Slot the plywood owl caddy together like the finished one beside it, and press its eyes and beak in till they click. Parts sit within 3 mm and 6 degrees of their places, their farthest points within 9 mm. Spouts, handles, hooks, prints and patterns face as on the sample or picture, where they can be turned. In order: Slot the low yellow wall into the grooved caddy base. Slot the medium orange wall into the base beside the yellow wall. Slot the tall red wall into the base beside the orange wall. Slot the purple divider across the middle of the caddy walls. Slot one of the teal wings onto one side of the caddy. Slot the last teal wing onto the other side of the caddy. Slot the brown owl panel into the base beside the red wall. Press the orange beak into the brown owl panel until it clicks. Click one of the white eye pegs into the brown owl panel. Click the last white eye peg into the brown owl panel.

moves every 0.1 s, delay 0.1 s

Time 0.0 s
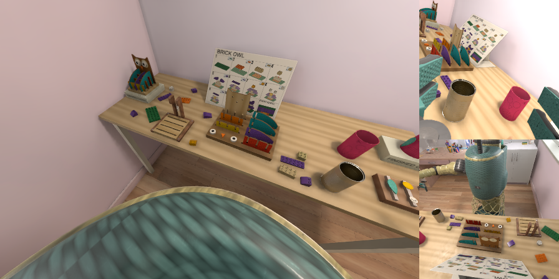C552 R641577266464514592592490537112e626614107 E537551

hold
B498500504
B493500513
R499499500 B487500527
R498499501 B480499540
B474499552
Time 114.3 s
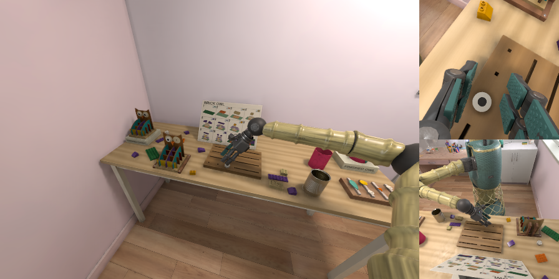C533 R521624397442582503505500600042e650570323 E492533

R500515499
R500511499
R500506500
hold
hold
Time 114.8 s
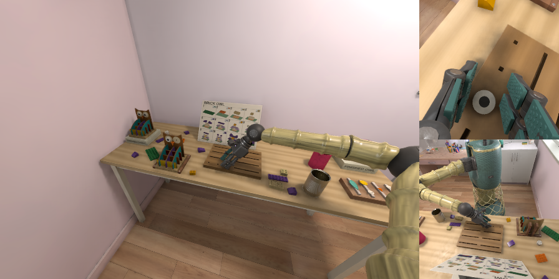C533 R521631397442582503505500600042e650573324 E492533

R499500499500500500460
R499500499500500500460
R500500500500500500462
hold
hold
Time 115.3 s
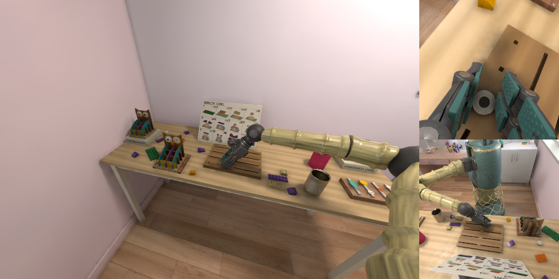C533 R521631397442581503505500600028e650573324 E492533

hold
R499493500
R499486500
R499476500
R498469500501500499500
R490469501504500498500
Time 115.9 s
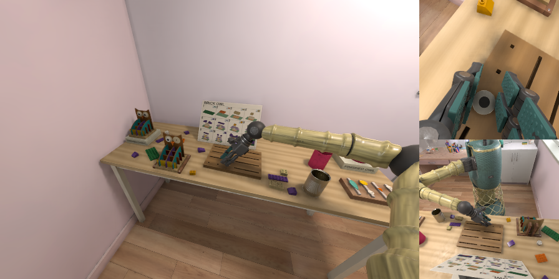C533 R521626397442581503505500600028e650571323 E492533

R481473502508499498500
R474481502513499496500
R471487503517500495500
R470492503518500495500e485487513
R470494503518500495500
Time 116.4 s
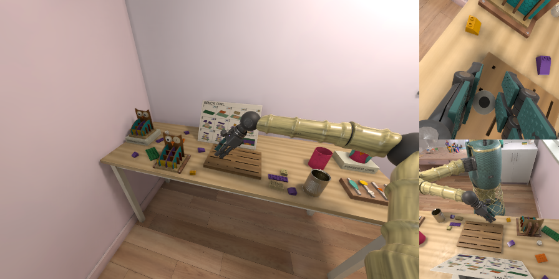C533 R511613398447583518504481598028e645562327 E492533

R470495503518500495500
R469495503518499495500
R469495503518499495500
R470496503518500495500
R470496503518500495500e475495519
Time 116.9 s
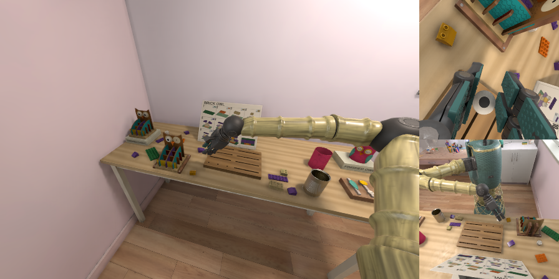C533 R495611400455578544500450587028e634555336 E492533

R470497503518500495500e473498520
R469498503518500495500e470499521
R469497502518499495500
R469498502518499495500
R470498502518500495500
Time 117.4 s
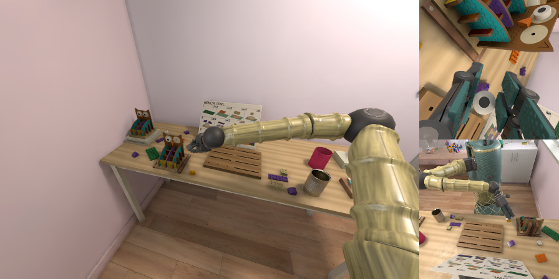C533 R478609402461563567493425566028e618552347 E492533

R470499502518500495500
R469499502518500495500e461506520
R469501501518500495500
R469502501518500495500
R470503501518499495500
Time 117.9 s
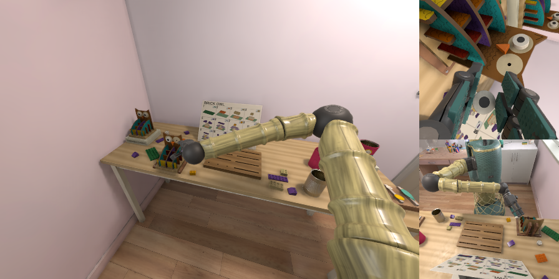C533 R462609403466542584485409539028e597554358 E492533

R470503502517499495500
R472504504516500495500
R474504507514500496500
R483503508509500498500
R493501509
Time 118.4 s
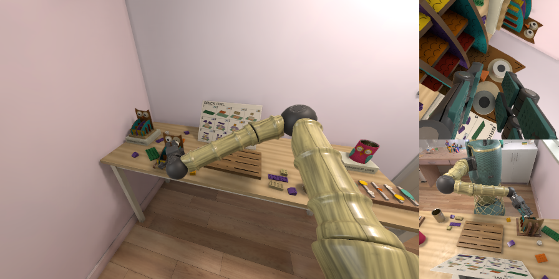C533 R447611405469518593476404510028e576556365 E492533

hold
R500499502
R499500499
hold
R500500500
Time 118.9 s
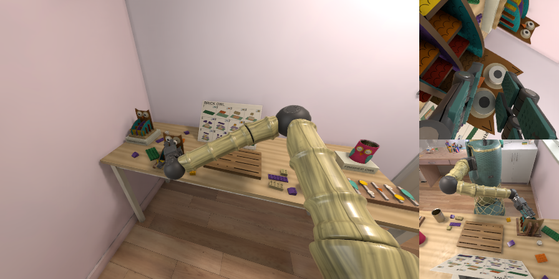C533 R445611408469515594475403507028e573557365 E492533

hold
R502499503
R503499508501500499500e506504500
R503499510e506504500
R503500509501499500500e504501499
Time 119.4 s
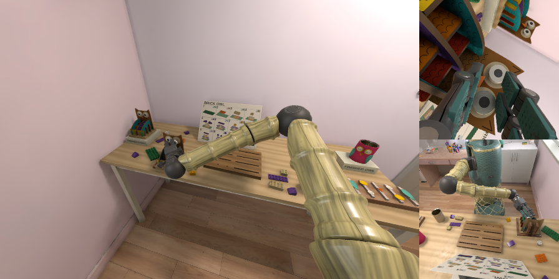C533 R445611409469515594475403507028e574557365 E492533

R502500508
R502500507500500500500
R501500507
R501500507
R500500505
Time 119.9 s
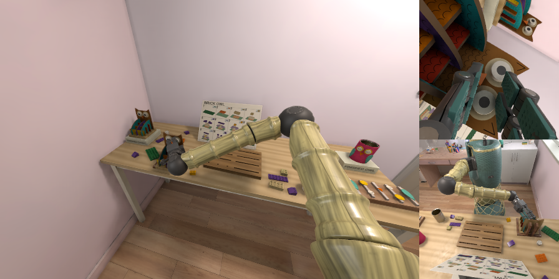C533 R447611414468514594475403506028e576557365 E492533

R500500506
hold
hold
R500500503501500500510
R500500501501500500508
hold
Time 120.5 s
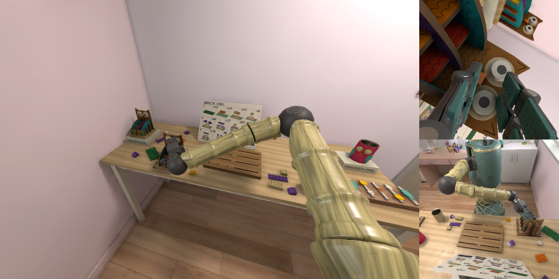C533 R447611414469514594475403506036e576557365 E492533

hold
R499500500500499500500
hold
hold
hold
R499500494
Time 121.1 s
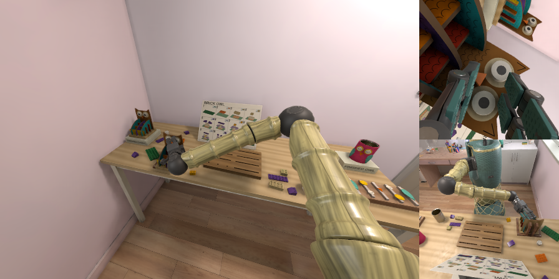C533 R447611414468514594475403506036e576557365 E492533

R497500486
R493500476
R493498469500501500540
R502489464500501500540e498494499
R513480465500500500540e510487495
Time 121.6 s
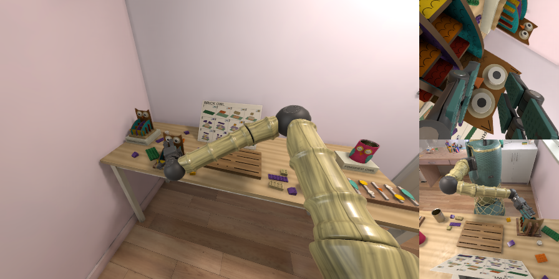C533 R444611405468514594475403506038e573556365 E492533

R518477470500500500540e516485494
R517480476500500500534
R511485484
R508490490
R504495496
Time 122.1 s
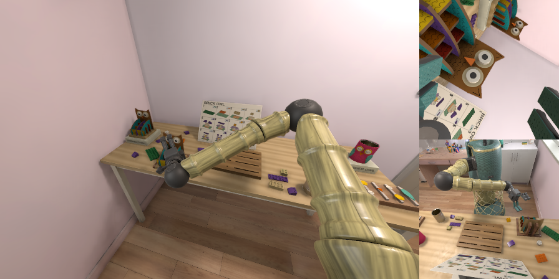C533 R451601390468514594475403506112e579550363 E492533

hold
R500500500
hold
hold
hold
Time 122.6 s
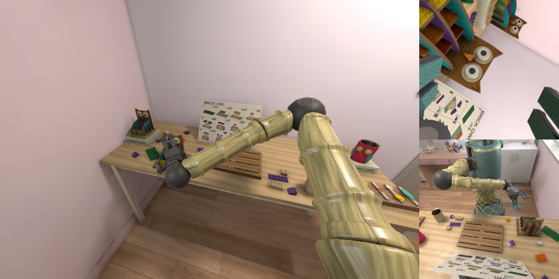C533 R453600389468514594475403506112e580549362 E492533

hold
hold
hold
hold
hold
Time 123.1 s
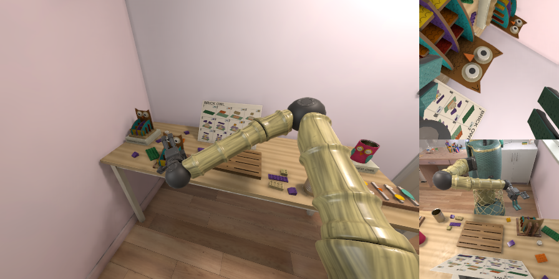C533 R453600389468514594475403506112e580549362 E492533

hold
hold
hold
hold
hold
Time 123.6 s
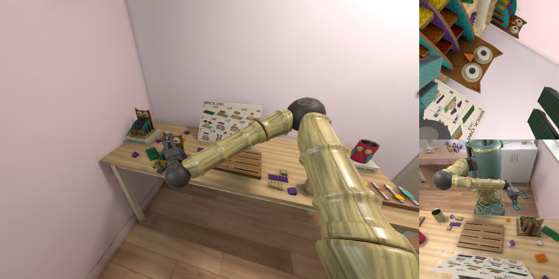C533 R453600389468514594475403506112e580549362 E492533

done
